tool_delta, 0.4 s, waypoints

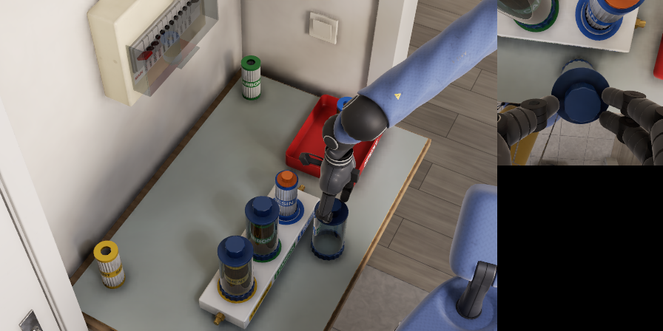R 175 1430 1054, 1 100 4, 43 -4 90, 48, tips 0 -36 176, 15 34 178, -15 34 178. Camera 2472, -1 77 63, 100 1 0

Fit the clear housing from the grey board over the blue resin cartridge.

R500500500500500501487t500506500i500495500m500495500
